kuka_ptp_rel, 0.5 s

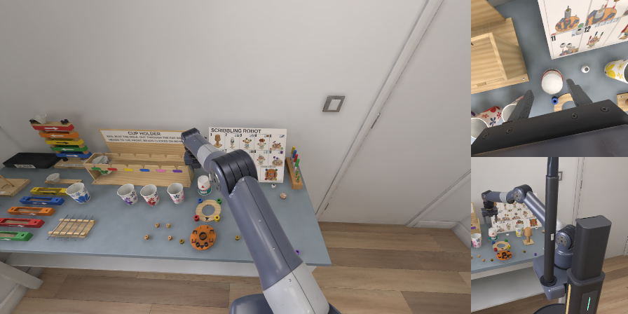R joints -33 67 34 -7 70 32, 647 356 910, 20 0 -98, 6 -100 1, 68. Torso joints 493. Base. Camera 27 159 1528, 76 3 -65, 5 -100 0

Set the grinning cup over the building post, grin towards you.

PTP_REL {A1 0.02, A2 -0.06, A3 0.78, A4 0.00, A5 -0.88, A6 0.10}
